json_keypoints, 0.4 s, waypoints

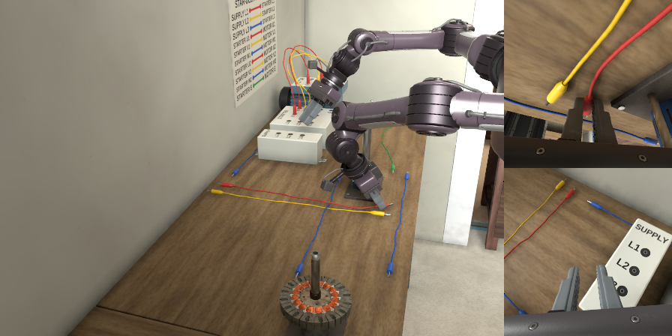R 523 -464 152, 61 21 -76, 32 -95 0, 21. L 361 -170 16, -52 -11 -85, 15 -99 4, 11. Base. Camera 679 951 667, 1 -90 -43, -100 1 -5
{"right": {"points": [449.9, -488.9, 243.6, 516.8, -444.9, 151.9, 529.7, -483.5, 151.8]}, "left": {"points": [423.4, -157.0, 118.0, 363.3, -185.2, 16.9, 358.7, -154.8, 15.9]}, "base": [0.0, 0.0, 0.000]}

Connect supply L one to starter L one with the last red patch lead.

{"right": {"points": [530.6, -454.5, 247.5, 560.5, -408.8, 138.8, 587.2, -439.5, 140.8]}, "left": {"points": [425.2, -137.0, 146.0, 365.8, -156.6, 43.1, 364.1, -136.7, 42.2]}}
